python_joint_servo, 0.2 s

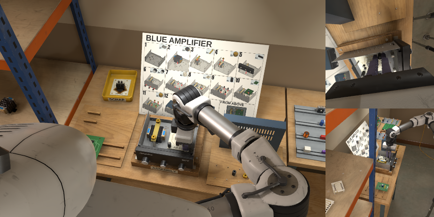R joints 73 101 -99 120 -85 77 -45, 647 -102 70, 0 0 -100, -100 -1 0, 11. Torso joints 677. Base. Camera 75 -190 961, 61 17 -77, 21 -98 -4
arm.servo_j([1.279, 1.759, -1.721, 2.101, -1.483, 1.344, -0.781])
arm.gripper.move(0.011)
torso.move(0.677)
base.move(0.000, 0.000, 0.000)

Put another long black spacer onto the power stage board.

arm.gripper.move(0.026)
